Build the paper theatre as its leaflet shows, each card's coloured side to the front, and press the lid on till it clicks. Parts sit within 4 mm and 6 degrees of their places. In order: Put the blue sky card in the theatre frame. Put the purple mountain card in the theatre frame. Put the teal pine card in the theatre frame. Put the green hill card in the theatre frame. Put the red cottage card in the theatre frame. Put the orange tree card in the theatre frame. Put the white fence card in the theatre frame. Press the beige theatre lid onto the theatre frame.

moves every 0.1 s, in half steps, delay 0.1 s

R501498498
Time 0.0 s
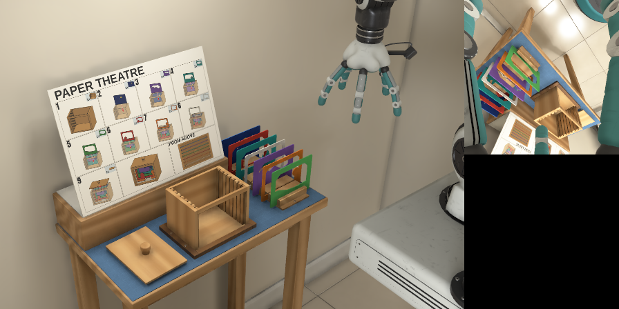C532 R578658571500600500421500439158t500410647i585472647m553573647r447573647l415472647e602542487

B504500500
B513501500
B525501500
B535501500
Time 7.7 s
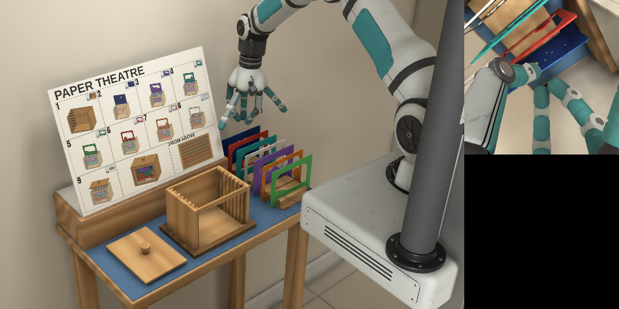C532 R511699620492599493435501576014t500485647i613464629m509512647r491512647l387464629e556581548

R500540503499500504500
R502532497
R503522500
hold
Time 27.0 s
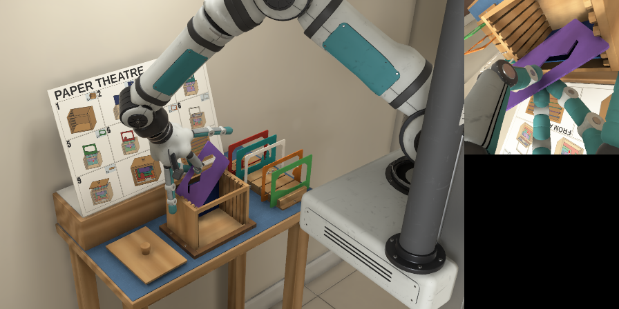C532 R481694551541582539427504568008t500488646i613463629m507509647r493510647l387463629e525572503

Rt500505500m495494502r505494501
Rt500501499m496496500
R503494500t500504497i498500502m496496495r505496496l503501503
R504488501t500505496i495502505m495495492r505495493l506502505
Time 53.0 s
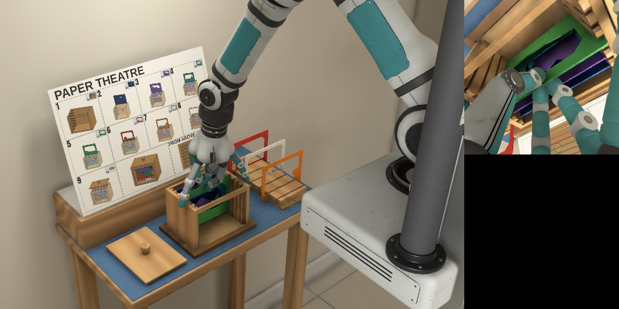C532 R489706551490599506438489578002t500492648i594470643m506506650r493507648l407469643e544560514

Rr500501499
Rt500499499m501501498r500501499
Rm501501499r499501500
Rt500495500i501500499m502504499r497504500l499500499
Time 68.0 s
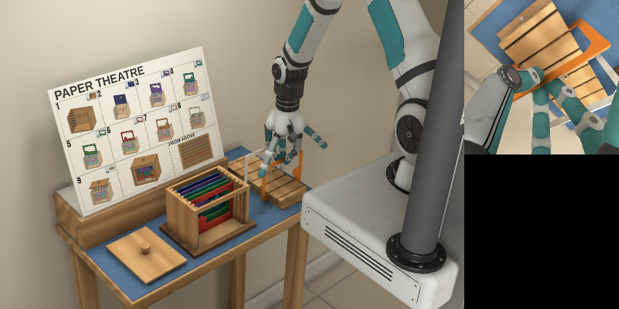C532 R537710589500600500435500576004t500491647i613464629m507507648r493508648l388463629e564564537

Rt500504497i497501502m496496495r504496496l502501502
Rt500505496i494502505m495494492r505495493l506502505
R503496500t500508496i494502505m494495493r506495493
R503486500i494502505m494494496l506502505
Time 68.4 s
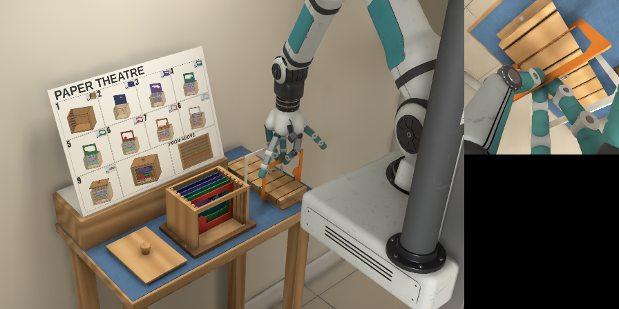C532 R537710589500600500435500576001t500492646i609465632m506506648r494506648l391464632e564564537

R501474498i494502505l506502505
R501466498i494502505l506502505
R501458498i494502504m494493495l506502504
R503434500t500506497i493502504l506502504
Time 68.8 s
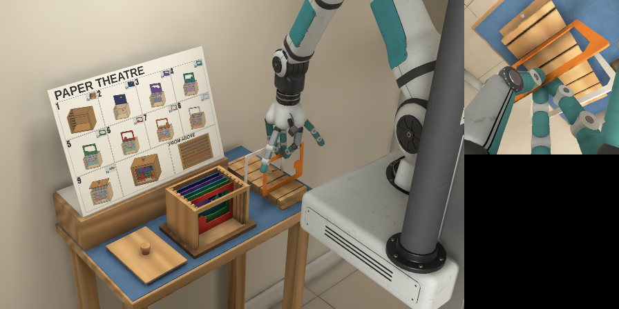C532 R537705589500600500435500576001t500493647i603467638m506506649r494507648l397467638e565561535

R502408501i494501503l506502504
R501394498i494501503l506502504
R498392493
R476406472501500498500
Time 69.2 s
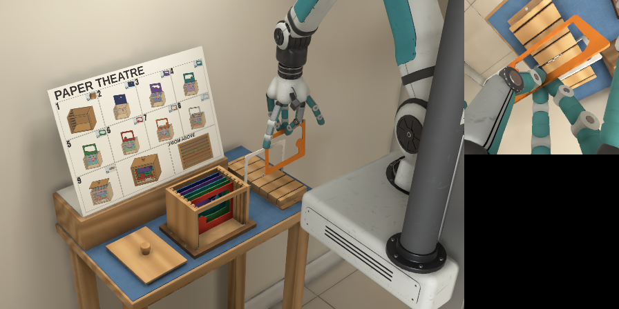C532 R537686589499600500435499576001t500493647i595469642m506506649r494507648l404469642e570553525

R450430450504500498500
R432460431504500498500
R423482422503500500500
R421496418503500500500
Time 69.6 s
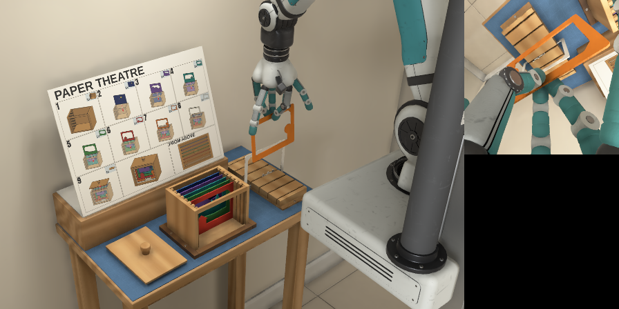C532 R526673578501600503435498576001t500493647i594469642m506506649r494507648l406469643e571546512

R423500420503500500500t500505497m493492495
R424500418503500500500
R424500418504500501500
R423502420504500501500
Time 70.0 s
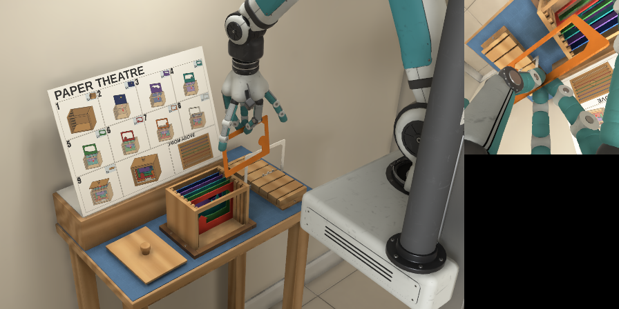C532 R509673561502600506435496576001t500493647i594469642m506506649r494507648l406469643e566545505

R426504425503500500500
R443508440
R463510460
R484506481
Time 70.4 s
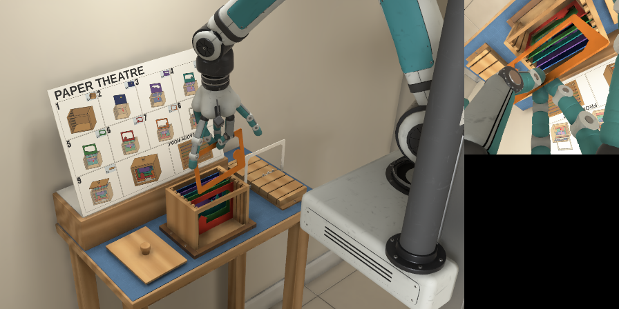C532 R494675546503600509435495576001t500492647i594469642m506506649r493506648l406469643e560546501

hold
R503498500
hold
R503500500500500503500
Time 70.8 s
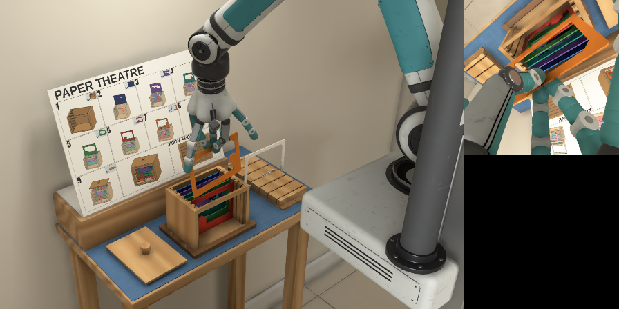C532 R493675545502600508435495576001t500492647i594469642m506506649r493506648l406469643e559546500

R504502501499500504500
R503506502498502506500t500505498m493492494
R503508502500502507500
R504508501500502507500
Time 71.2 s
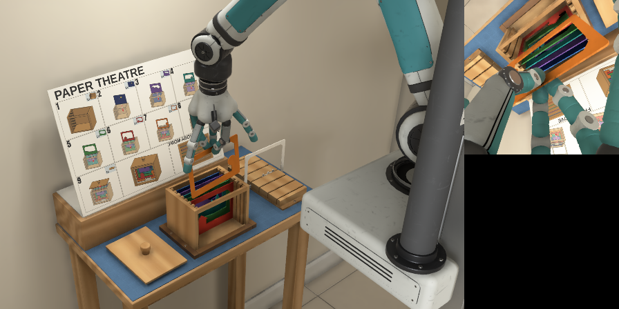C532 R493676545499600508436494577001t500492647i594469642m506506649r493506648l406469643e559546501

R503504500
hold
hold
hold
R502506501501500496500
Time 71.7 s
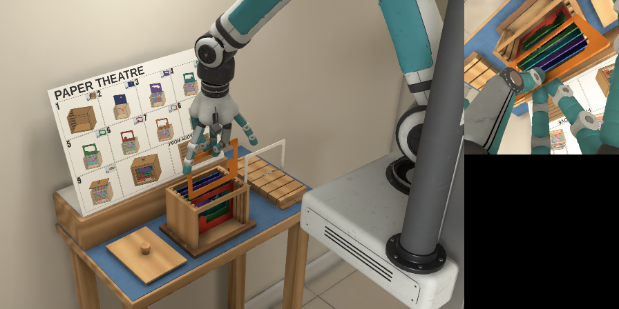C532 R493678545497600508437492577001t500492647i594469642m506506649r493506648l406469643e559546501

R502516501500502493500
R498518499
R499516494
R502514497
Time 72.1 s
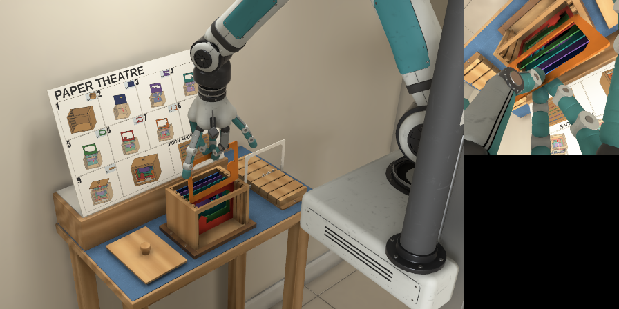C532 R492680545500600508437494577001t500492647i594469642m506506649r493506648l406469643e556548502

R507514500498500503500
R509518504495500506500
R511520506495500506500
R508512506
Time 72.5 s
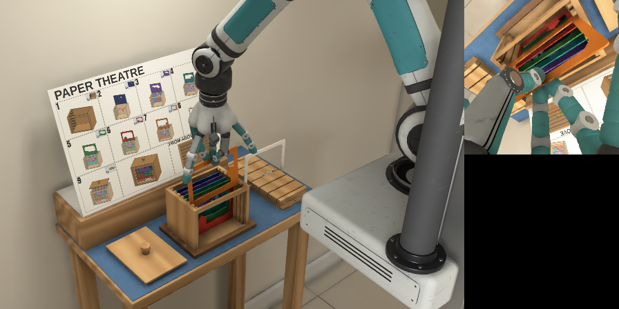C532 R493684545498600506437494578001t500492647i594469642m506506649r493506648l406469643e555549504

R503502502499500502500
hold
hold
R506512502499500502500
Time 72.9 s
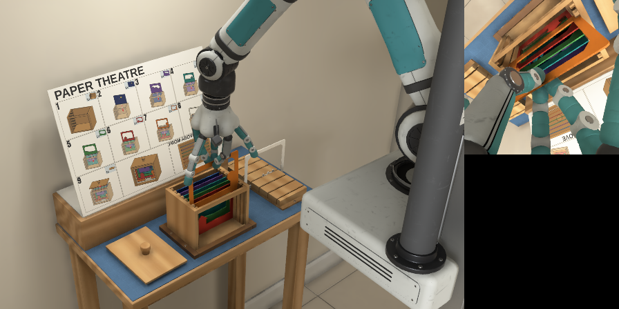C532 R493686546497600505437494578001t500492647i594469642m506506649r493506648l406469643e555549505

R508528503498500503500
R506552502
R504568501
R504568498
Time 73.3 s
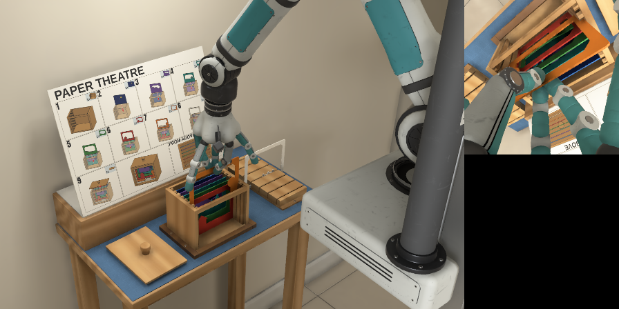C532 R494692546495600503437494578001t500492647i594469642m506506649r493506648l406469643e552552508

R503552500
R503534500
R504520498
hold
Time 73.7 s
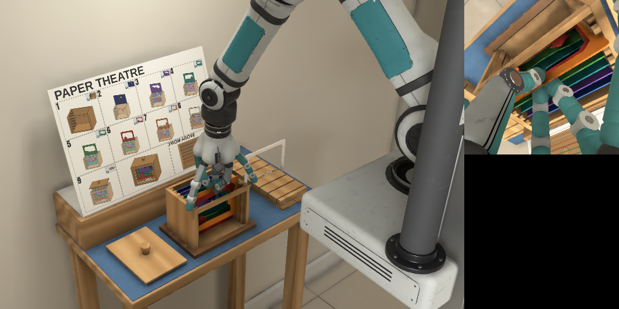C532 R494704546496600503437495578001t500492647i594469642m506506649r493506648l406469643e545558512

R503500500
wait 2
Rt500504498m495494496r505496497
Rt500501499m498498499r502499499
Rt500499500m500501499r500501500
Rm500501499
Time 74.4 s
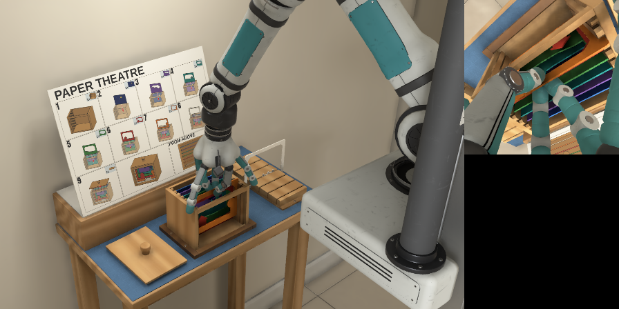C532 R494706546495600504437494578002t500492647i594469642m506506649r493507648l406469643e544558512

Rt500499500m501501499r499501500
Rt500499500
Rt500497499m502502499r498502499
Rt500494500i506498496m503505499r497504499l494498496
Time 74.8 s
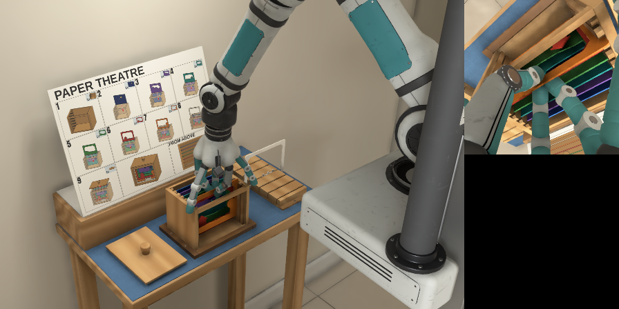C532 R494706546495600504437494578006t500490648i594469642m507508648r492508648l406469643e544558512

Rt500495500i511497493m502505499r498504499l488496492
Rt500497500i512497493r499503500l487496491
Ri509497494r501502500l488496491
Ri508497494l492497493
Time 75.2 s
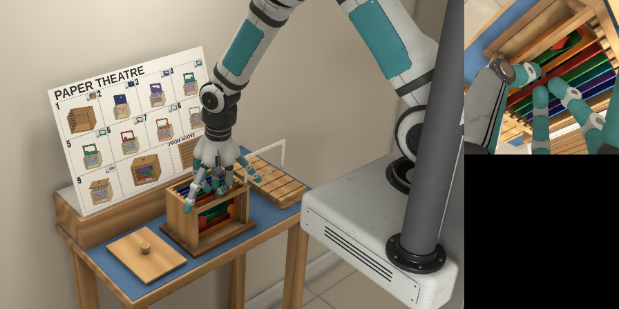C532 R494706546495600504437494578015t500485647i605466636m509512647r490512647l395466636e544558512

Ri507498494l495498495
Rm499500500l497499497
R503494500
R504478501
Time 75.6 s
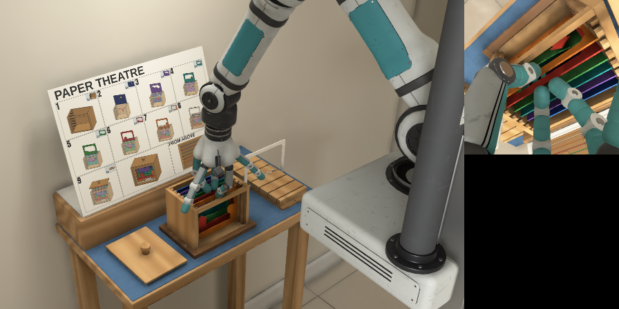C532 R494705546495600504437494578015t500485647i612464630m509513647r491512647l388463630e544558512

R507462508500498500500
R522456534
R540462563498500499500
R552476584498500499500
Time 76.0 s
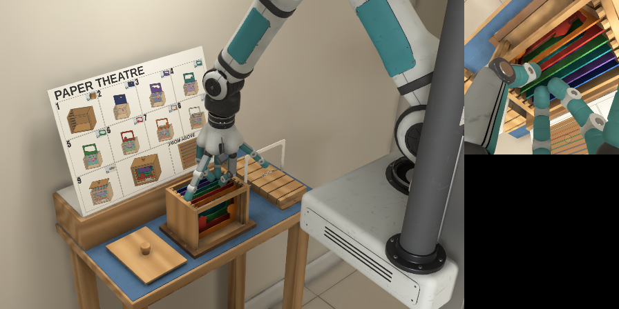C532 R497698551496600503437494577014t500485647i612464629m509513647r491512647l388463629e549555512

R554490591
R556496589500498497500
R554498591500498497500
R556498589500500497500
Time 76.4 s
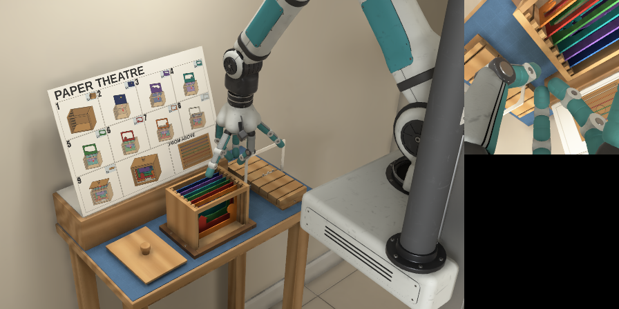C532 R508696570497600502436496577014t500485647i613464629m509513647r491512647l388463629e555555519

R557498590500500497500
R557498590
R556502589500500497500
R550518583500500497500
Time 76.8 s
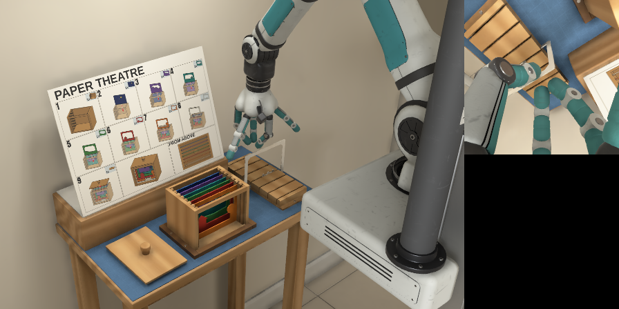C532 R519696590498600501436498576014t500485647i612464629m509513647r491512647l388463629e559559529

R543536570
R528546543
R512546517501500498500
R502538501
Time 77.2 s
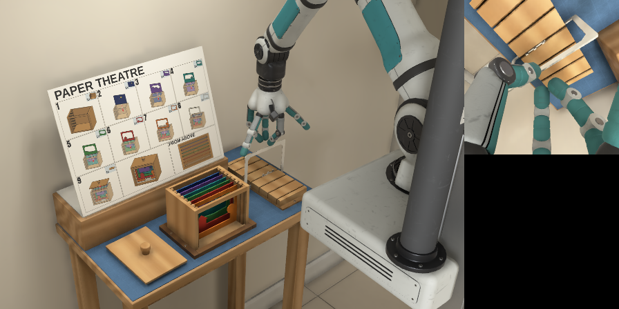C532 R527704602499600500435499576014t500485647i612464629m509513647r491512647l388463629e561567539

R501530496500498500500
R501518498
R503506500500500500500
hold
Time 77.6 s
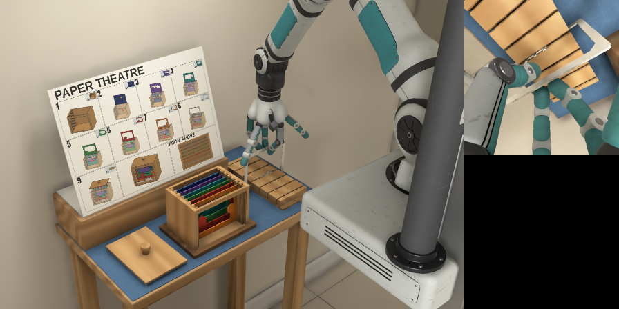C532 R526710602500600500435500576014t500485647i612464629m509513647r491512647l388463629e559571542

hold
Rt500502500m499497500r501498500
Rt500506500m497495500r503495500
hold
Rt500506499m496495499r504495499
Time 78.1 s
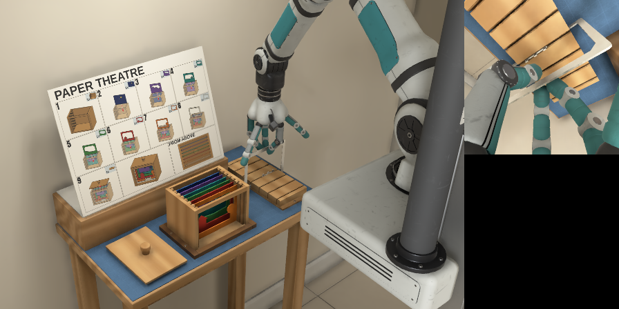C532 R527710602500600500435500576009t500488647i612464629m507510648r492510648l388463629e559571542

Rt500506499m495494501r505494501
R501498498t500502499
Rt500504498i497501502m496496496r504496496l503501502
Rt500505496i494502505m495495493r505495493l506502505
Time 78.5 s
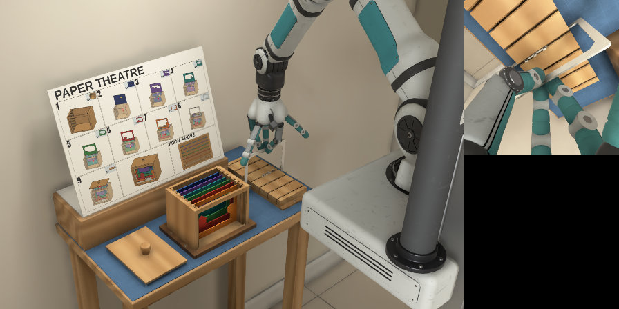C532 R527710602500600500435500576002t500492647i612464629m506507651r493507651l388463629e559571542

R501496498t500508496i494502505m494494493r506494493l506502505
R501486498i494502505l506502505
R503476500t500506498i494502505m495494496r506494496l506502505
R503470500i494502504l506502504
